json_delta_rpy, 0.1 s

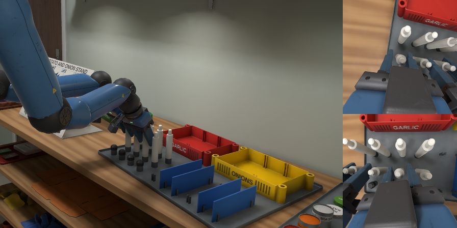R 648 -53 84, 52 5 -85, 8 -100 -1, 38. L 661 57 84, 52 -7 -85, -12 -99 1, 38. Base. Camera -201 -952 527, 70 66 -27, 69 -72 6

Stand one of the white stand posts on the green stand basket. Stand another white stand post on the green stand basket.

{"right": {"position": {"x": -0.3, "y": 0.1, "z": 0.6}, "grip": 0.00}, "left": {"position": {"x": 0.5, "y": 0.1, "z": -0.7}, "grip": 0.00}}
